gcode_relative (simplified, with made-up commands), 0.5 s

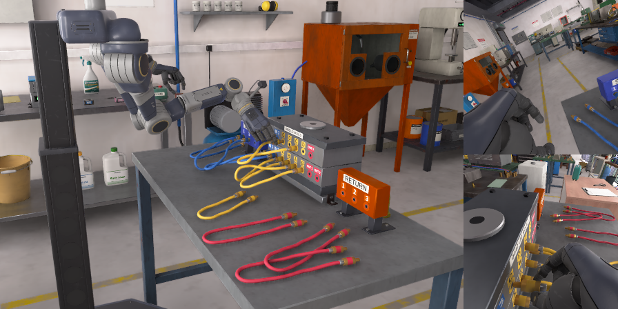R 591 -101 997, 52 -5 -85, -11 -99 -1, 4, tips 13 33 124, 19 59 126, 7 45 63, -10 43 56, -22 41 51. L 395 453 1105, 37 -20 -91, -93 -17 -34, 19, tips 15 -23 124, 15 -71 125, 6 -43 74, -10 -40 66, -21 -39 60. Base. Camera -101 -1489 1445, 34 89 -31, 93 -36 0

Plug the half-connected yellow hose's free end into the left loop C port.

T1 G91 G1 X0.7 Y3.1 Z-1.4 A0.0 B0.0 C0.0 S0.0
T2 G91 G1 X0.0 Y0.0 Z0.0 A0.0 B0.0 C0.0 S19.4
